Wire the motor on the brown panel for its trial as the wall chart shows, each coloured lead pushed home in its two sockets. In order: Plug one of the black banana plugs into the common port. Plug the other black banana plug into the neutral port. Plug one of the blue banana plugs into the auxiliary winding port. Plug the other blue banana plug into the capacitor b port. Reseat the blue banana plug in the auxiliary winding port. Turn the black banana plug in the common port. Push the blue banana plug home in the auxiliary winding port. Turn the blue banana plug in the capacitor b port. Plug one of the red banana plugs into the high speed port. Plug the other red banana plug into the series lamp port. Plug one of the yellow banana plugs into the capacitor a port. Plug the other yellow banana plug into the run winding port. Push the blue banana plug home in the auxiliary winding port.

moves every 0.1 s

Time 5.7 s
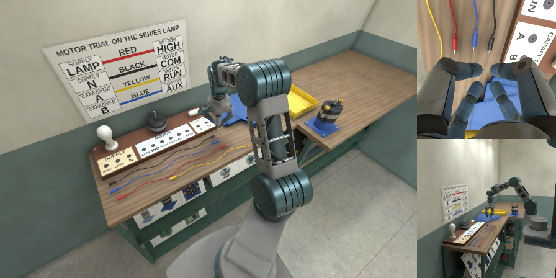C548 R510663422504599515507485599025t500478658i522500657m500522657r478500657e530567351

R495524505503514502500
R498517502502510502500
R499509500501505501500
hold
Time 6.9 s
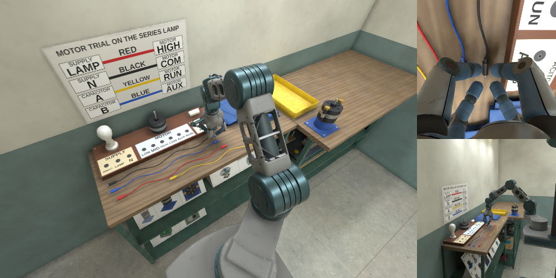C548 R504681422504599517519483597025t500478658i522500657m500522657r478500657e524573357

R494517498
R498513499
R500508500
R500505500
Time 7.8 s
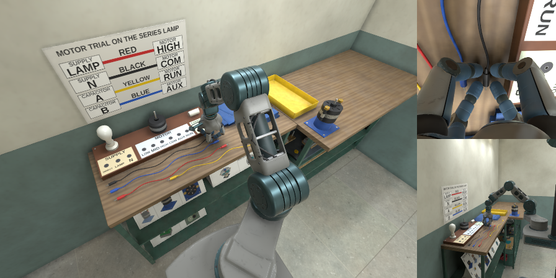C548 R503685421504598517518483597024t500478657i522500657m500522657r478500657e522575359

R503478501
R503473502
R505473503t500500499
R507475504t500501499
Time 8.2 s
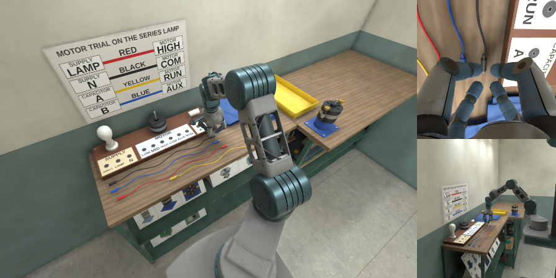C548 R504675422504598518518482597025t500477658i522500657m500522657r478500657e525571355

R507479504t500501500
R506485504
R503492503
hold
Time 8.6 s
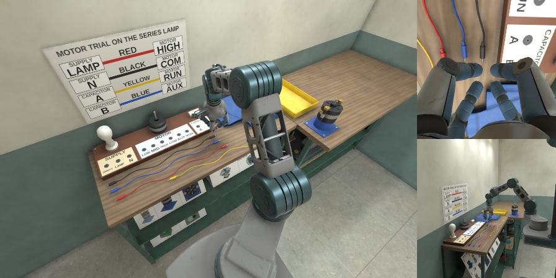C548 R506668424504598518518482597024t500478657i522500657m500522657r478500657e527569354

hold
hold
R498507498
R495515497499500501500
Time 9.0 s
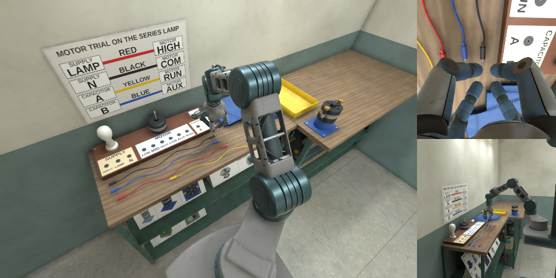C548 R506670423504598517518482597024t500478658i522500657m500522657r478500657e526570354

R493522495
R493524495
R493523495
R494520496
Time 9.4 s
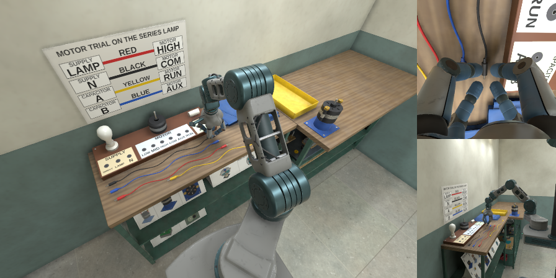C548 R503680421503599517518483597024t500478658i522500657m500522657r478500657e524573357

R497517497
R499512499
R500508500
R500505500
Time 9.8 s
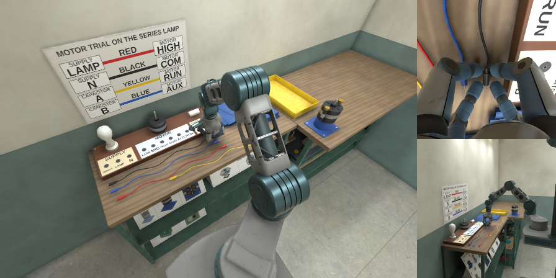C548 R502685421503599517518483597024t500478658i522500657m500522657r478500657e522575358

hold
R500501500
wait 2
Rt500505500i496500500m500496500r504500500
hold
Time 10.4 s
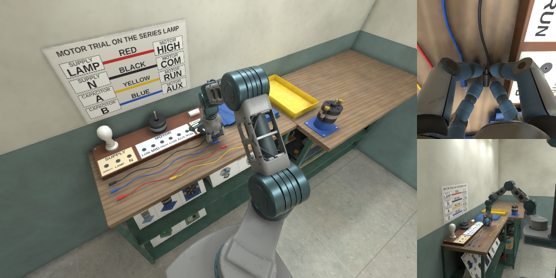C548 R502685421503599517518483597023t500479658i521500657m500521657r479500657e522575359

Rt500505500i496500500m500496500r504500500
Rt500505500i496500500m500496500r504500500
Rt500505500i496500500m500496500r504500500
Rt500505500i496500500m500496500r504500500
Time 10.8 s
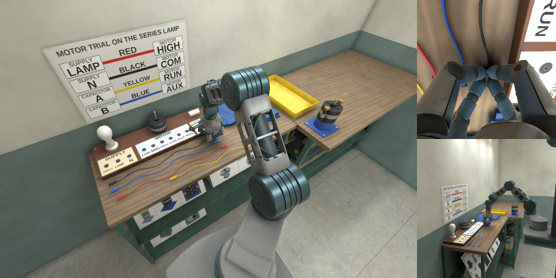C548 R502685421503599517518483597010t500486658i516500657m500516657r484500657e522575359

Rt500506500i496500500m500496500r504500500
Rt500501499i495500500m500495500r504500500
Rt500500499i495500500m500501500r505500500
Ri494500500r505500500
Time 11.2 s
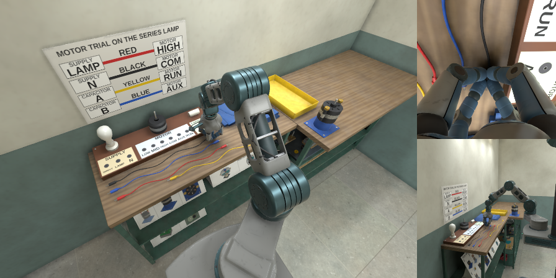C548 R502685421503599517518483597007t500488658i513500658m500514658r487500658e522575359

Rt500504499i496500498m500495498r504500498
Rt500507497i492500495m500490496r508500495
Rm500490496
R500502500t500506497i492500495m500490495r509500495
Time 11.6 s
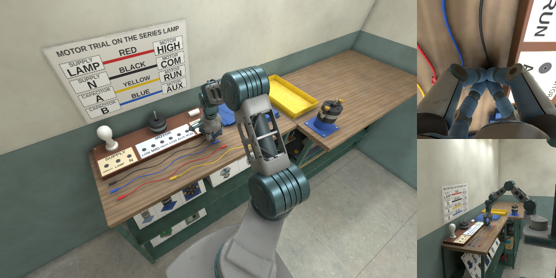C548 R502685421503599517518483597004t500490657i510500657m500514658r487500658e522575359

R500503500t500506497i491500495m500488494r510500494
Rt500507496m500487493r512500493
R501503500t500508496i490500494m500486493r513500493
Ri488500493m500485492r514500492
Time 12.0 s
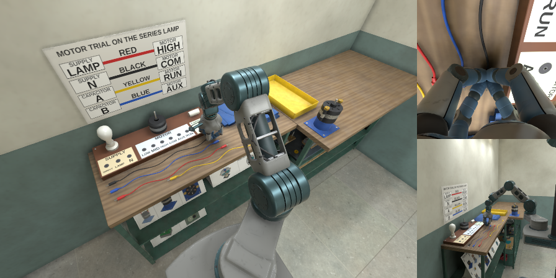C548 R502685421503598517518483597003t500491657i510500657m500513658r487500658e522575359

Rt500509495m500484491r515500491
R501503500500500500500i487500492m500483491r516500491
hold
hold
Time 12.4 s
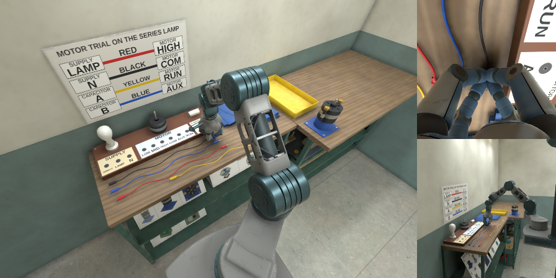C548 R502685421503598517518482597003t500491656i510500656m500513658r487500657e522575359

R500498500t500511494i483500490m500479488r520500489
R499494499t500512493i482500489m500478487r521500488
R498488499499502502500t500513492i481500488m500477486r522500486
R497485498497504504500t500513492i481500487m500476485r523500485
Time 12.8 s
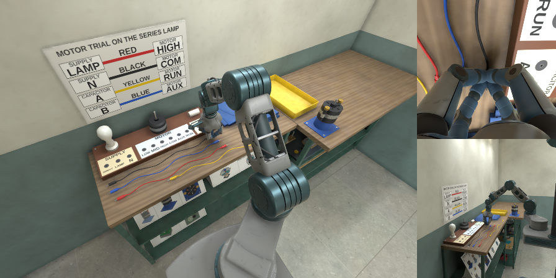C548 R502682420502599516520484597002t500492656i509500656m500513658r487500658e523574358

R497483498495507506500t500510495i485500491m500480489r519500489
R495483497494509508500
R492484495494511511500t500512493i483500489m500478487r521500487
R491485494493512512500t500513492i481500487m500476485r523500485e516499499
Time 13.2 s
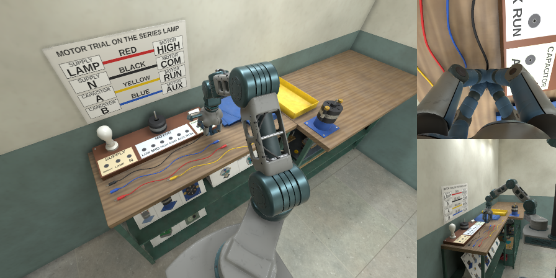C548 R499675418491599508535495594002t500492656i509500656m500513658r487500658e527572357

R491486493493513512500t500515491i478500486m500473483r526500484
R490487493494513513500
R488488493495513513500
R487489492495513513500r526500483
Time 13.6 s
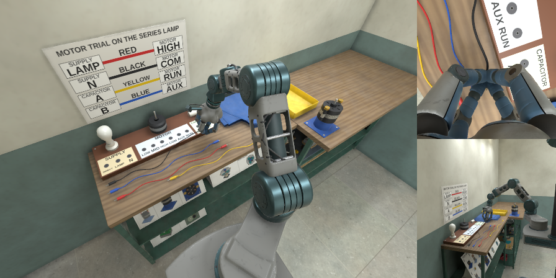C548 R494670415475597503552510585002t500492656i508500656m500513658r487500658e532570356

R487491491496513514500
R486492492497513514500
R486493492497513514500
R485493492498513513500
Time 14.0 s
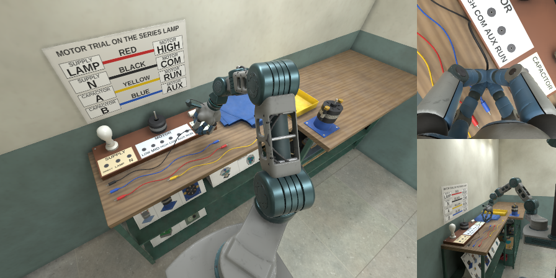C548 R487666412457590506564526573002t500492656i508500656m500513658r487500658e536568354

R485494492499513513500
R484494492500513513500t500513493i482500488m500477486r523500486
R483495493501513513500t500514491i480500486m500474483r525500484
R483496493501513513500t500515491i479500485m500473483r526500483
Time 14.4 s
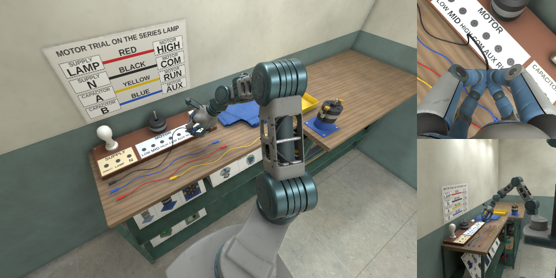C548 R480663409443581516571538560002t500492656i508500656m500513658r487500658e538566350

R482497493502514513500t500513493i482500488m500476486r523500486
R482498494502514512500t500514491i480500486m500474483r525500484
R482499495503513512500t500515491i479500486m500473483r526500483
R481499496504513512500t500513492i482500488m500476485r523500486
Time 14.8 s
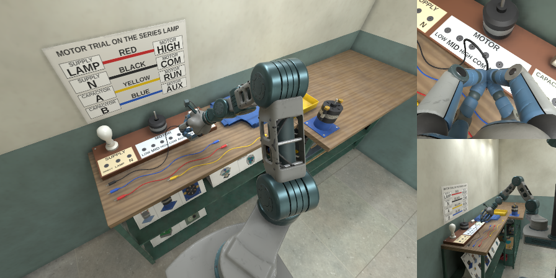C548 R472662407434569530573549547002t500492656i508500656m500513658r487500658e538564347

R481500497504514511500t500514491i480500486m500474483r525500484
R481501498505514510500t500515491i479500486m500473483r526500483
R481503500506514510500
R482504503506514510500e477507504
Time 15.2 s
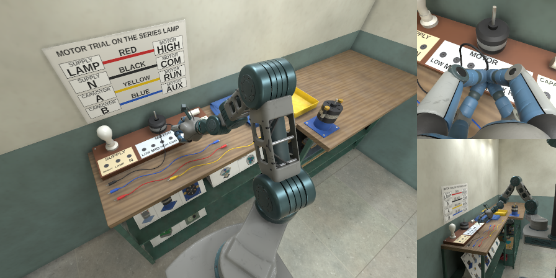C548 R464663407433556548574558535002t500492656i508500656m500513658r488500658e531565347

R481505505507514510500e470508505
R483506506508515509500
R485507507508515508500
R487508508508515507500
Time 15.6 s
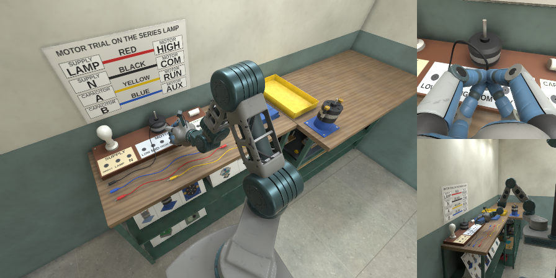C548 R458665410438542567572565526001t500492656i508500656m500513658r488500658e516568350

R490506508509513506500
R491505506508511506500
R494505505507510504500
R497505504506509503500
